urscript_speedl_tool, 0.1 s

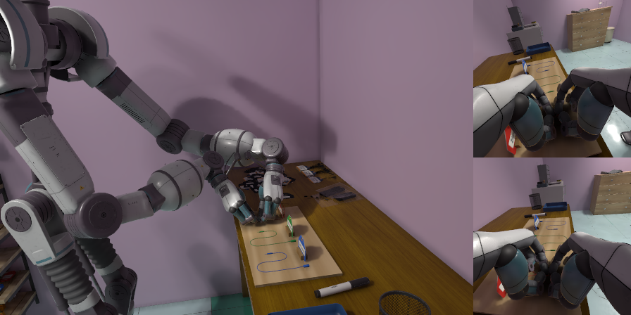R 18 526 1007, 59 81 0, -5 4 -100, 0, tips 21 49 131, 30 67 137, 9 56 78. L 40 528 1009, -36 93 -7, -21 -1 98, 0, tips 21 -49 132, 28 -65 136, 9 -56 79. Base. Camera 535, -2 28 96, 100 8 0

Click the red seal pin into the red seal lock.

speedl(in_tool([-0.002, -0.005, -0.002, 0.00, 0.00, 0.00]), a=5) # right
rq_move(255) # right
set_thumb([-0.004, -0.012, 0.002]) # right
set_index([0.002, 0.014, 0.008]) # right
set_middle([0.000, 0.000, 0.000]) # right
speedl(in_tool([0.000, 0.000, 0.000, 0.00, 0.00, 0.00]), a=5) # left
rq_move(255) # left
set_thumb([0.000, 0.000, 0.000]) # left
set_index([0.000, 0.000, 0.000]) # left
set_middle([0.000, 0.000, 0.000]) # left
set_base([0.000, 0.000, 0.00])
